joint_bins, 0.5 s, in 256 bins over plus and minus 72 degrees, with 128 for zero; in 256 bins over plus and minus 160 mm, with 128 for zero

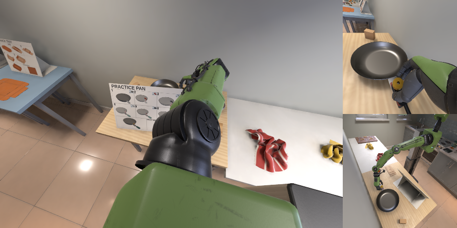R joints -52 73 34 45 120, 155 -736 74, 17 30 -94, 73 -68 -9, 43, tips 14 18 124, 24 76 125, 7 76 125, -10 41 62. Torso joints 817. Base. Head -74 56. Camera 69 -69 700, 15 -54 -83, -96 -27 0

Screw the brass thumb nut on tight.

118 137 137 128 73 114 128 128 128 128 128 128 128 128 128 128 127 129 128 128 128 128 128 128
